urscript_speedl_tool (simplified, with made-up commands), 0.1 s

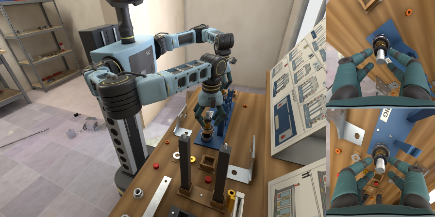R 136 418 528, 0 100 0, 100 0 -4, 33, tips 19 -24 131, 19 25 131, -19 24 131, -19 -24 131. L 256 417 806, 0 100 0, 46 0 -89, 33, tips 18 24 131, 19 -25 131, -19 -24 131, -19 24 131. Base. Camera 543, -5 55 83, 100 10 0

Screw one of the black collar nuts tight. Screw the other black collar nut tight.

right: speedl(in_tool([0.000, 0.000, 0.000, 0.00, 0.00, 0.00]), a=5)
right: rq_move(180)
right: set_thumb([0.000, 0.000, 0.000])
right: set_index([0.000, 0.000, 0.000])
right: set_middle([0.000, 0.000, 0.000])
right: set_ring([0.000, 0.000, 0.000])
left: speedl(in_tool([0.005, 0.005, 0.000, 0.00, 0.00, 0.00]), a=5)
left: rq_move(181)
left: set_thumb([0.000, 0.000, 0.000])
left: set_index([0.000, 0.000, 0.000])
left: set_middle([0.000, 0.000, 0.000])
left: set_ring([0.000, 0.000, 0.000])
set_base([0.000, 0.000, 0.00])
